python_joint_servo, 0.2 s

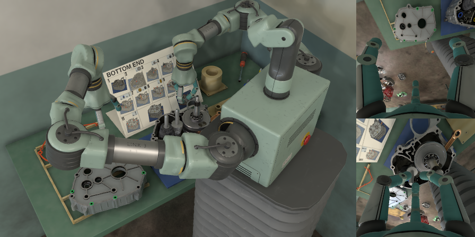R joints 91 34 -96 114 -124 102 56, 441 -124 257, 0 0 -100, -99 12 0, 21, tips 0 -19 146, 16 9 146, -16 9 146. L joints 110 50 -96 107 -114 117 -72, 465 261 402, 0 0 -100, 0 -100 0, 142, tips 0 82 147, 71 -41 147, -71 -41 147. Torso joints 463. Base. Camera -295 785 1295, 46 -54 -70, -76 -65 0
right.servo_j([1.588, 0.587, -1.680, 1.997, -2.157, 1.775, 0.982])
right.gripper.move(0.021)
right.move_thumb(0.000, -0.019, 0.146)
right.move_index(0.016, 0.009, 0.146)
right.move_middle(-0.016, 0.009, 0.146)
left.servo_j([1.921, 0.868, -1.672, 1.865, -1.996, 2.041, -1.258])
left.gripper.move(0.142)
left.move_thumb(0.000, 0.082, 0.147)
left.move_index(0.071, -0.041, 0.147)
left.move_middle(-0.071, -0.041, 0.147)
torso.move(0.463)
base.move(0.000, 0.000, 0.000)

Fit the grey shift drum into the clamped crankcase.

right.servo_j([1.621, 0.782, -1.706, 2.040, -2.136, 1.761, 0.834])
right.gripper.move(0.022)
right.move_middle(-0.015, 0.009, 0.146)
